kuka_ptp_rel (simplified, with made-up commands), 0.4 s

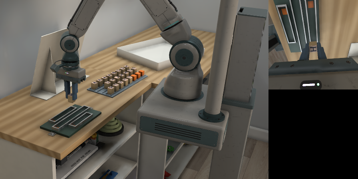R joints -4 34 13 119 -15 30 -55, 481 110 876, -1 -1 -100, 99 -12 -1, 21. Torso joints 543. Base. Camera -176 1294 1505, 29 -87 -40, -94 -34 5

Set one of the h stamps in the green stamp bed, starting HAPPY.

PTP_REL {A1 -0.79, A2 0.92, A3 -0.63, A4 0.17, A5 -0.34, A6 -1.84, A7 1.11}
GRIP(10.9)
